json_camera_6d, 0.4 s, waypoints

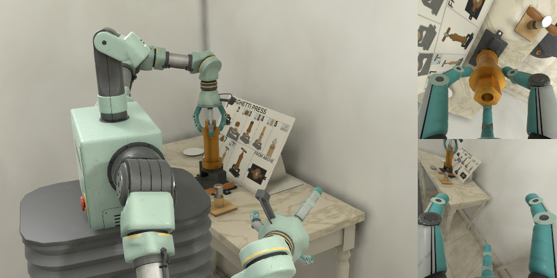R 174 173 1063, 33 -13 93, 94 13 -32, 142, tips 0 -82 147, 71 41 147, -71 41 147. L 7 -35 1868, 4 94 33, 3 33 -94, 61, tips 0 38 146, 33 -19 146, -33 -19 146. Base. Camera 807, -4 -94 -33
{"right": {"position": [0.174, 0.173, 1.063], "rotation": [0.078, -0.984, -0.160, 0.940, 0.126, -0.318], "gripper": 0.142, "thumb": [0.000, -0.082, 0.147], "index": [0.071, 0.041, 0.147], "middle": [-0.071, 0.041, 0.147]}, "left": {"position": [0.007, -0.035, 1.868], "rotation": [0.999, -0.050, 0.017, 0.032, 0.326, -0.945], "gripper": 0.061, "thumb": [0.000, 0.038, 0.146], "index": [0.033, -0.019, 0.146], "middle": [-0.033, -0.019, 0.146]}, "base": [0.000, 0.000, 0.000]}

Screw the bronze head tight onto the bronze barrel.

{"right": {"position": [0.173, 0.173, 1.062], "rotation": [0.077, -0.984, -0.161, 0.940, 0.126, -0.318], "gripper": 0.142, "thumb": [0.000, -0.082, 0.147], "index": [0.071, 0.041, 0.147], "middle": [-0.071, 0.041, 0.147]}, "left": {"position": [0.006, -0.036, 1.868], "rotation": [0.945, -0.139, 0.295, 0.324, 0.297, -0.898], "gripper": 0.070, "thumb": [0.000, 0.044, 0.146], "index": [0.038, -0.022, 0.147], "middle": [-0.038, -0.022, 0.146]}, "base": [0.000, 0.000, 0.000]}
